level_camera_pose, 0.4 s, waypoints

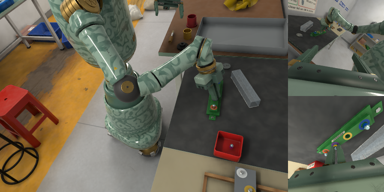R 169 644 533, 25 93 -27, 75 0 66, 9. L 33 483 933, -3 28 -96, -95 -31 -6, 110. Base. Camera 682, -14 74 66, 98 18 0
R542661383525593473575500566009 L508621483497528404405469494110 B500500500

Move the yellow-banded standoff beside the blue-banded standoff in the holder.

R543657387525592471575500566006
